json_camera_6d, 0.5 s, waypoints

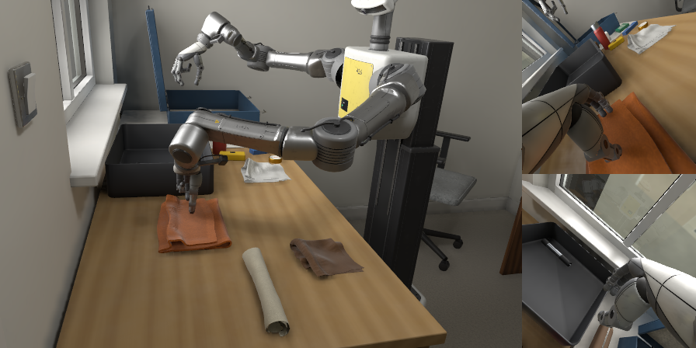R -271 -348 1603, -5 93 37, -94 8 -33, 39, tips 14 23 134, 26 78 135, 7 78 135, -11 43 71. L -192 78 1193, -5 92 38, 22 38 -90, 63, tips 12 -11 134, 26 -90 135, 7 -91 135, -11 -43 71. Base. Camera 551, 5 -93 -36
{"right": {"position": [-0.271, -0.348, 1.603], "rotation": [0.332, 0.360, -0.872, -0.942, 0.080, -0.326], "gripper": 0.039, "thumb": [0.014, 0.023, 0.134], "index": [0.026, 0.078, 0.135], "middle": [0.007, 0.078, 0.135], "ring": [-0.011, 0.043, 0.071]}, "left": {"position": [-0.192, 0.078, 1.193], "rotation": [0.973, -0.036, 0.227, 0.223, 0.379, -0.898], "gripper": 0.063, "thumb": [0.012, -0.011, 0.134], "index": [0.026, -0.090, 0.135], "middle": [0.007, -0.091, 0.135], "ring": [-0.011, -0.043, 0.071]}, "base": [0.000, 0.000, 0.000]}

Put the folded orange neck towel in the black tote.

{"right": {"position": [-0.271, -0.348, 1.603], "rotation": [0.332, 0.360, -0.872, -0.942, 0.080, -0.326], "gripper": 0.039, "thumb": [0.014, 0.023, 0.134], "index": [0.026, 0.078, 0.135], "middle": [0.007, 0.078, 0.135], "ring": [-0.011, 0.043, 0.071]}, "left": {"position": [-0.193, 0.086, 1.197], "rotation": [0.973, -0.036, 0.228, 0.224, 0.378, -0.898], "gripper": 0.063, "thumb": [0.012, -0.011, 0.134], "index": [0.025, -0.091, 0.135], "middle": [0.007, -0.091, 0.135], "ring": [-0.011, -0.043, 0.071]}, "base": [0.000, 0.000, 0.000]}
